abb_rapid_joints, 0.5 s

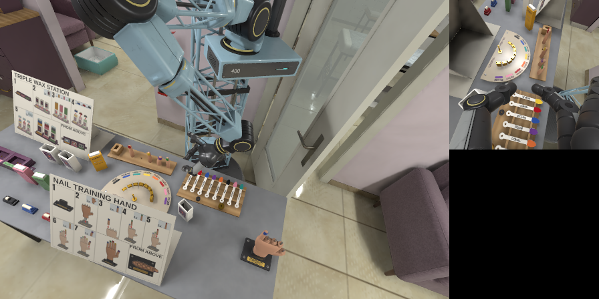R joints 60 74 40 136 74 -83 97, 329 -268 192, -31 -56 -76, -91 40 8, 29, tips 0 -27 176, 30 125 157, 0 25 178, -30 125 157. Torso joints 799. Base. Camera 819 -395 884, -57 33 -76, 33 93 15
MoveAbsJ [60.2,74.0,40.0,136.0,73.8,-83.4,96.9], vmax, fine, tool0;
g_MoveTo 29.0;
Set_thumb [0.0,-27.1,175.8];
Set_index [30.3,124.7,157.0];
Set_middle [0.0,25.2,177.7];
Set_ring [-30.3,124.7,156.7];
Set_torso [799.4];
Set_base [0.0,0.0,0.0];

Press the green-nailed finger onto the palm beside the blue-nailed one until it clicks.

MoveAbsJ [67.3,77.3,27.8,139.3,57.2,-81.1,99.9], vmax, fine, tool0;
g_MoveTo 28.9;
Set_thumb [0.0,-26.5,175.8];
Set_index [30.3,124.0,157.3];
Set_middle [0.0,24.5,177.6];
Set_ring [-30.3,124.2,157.3];
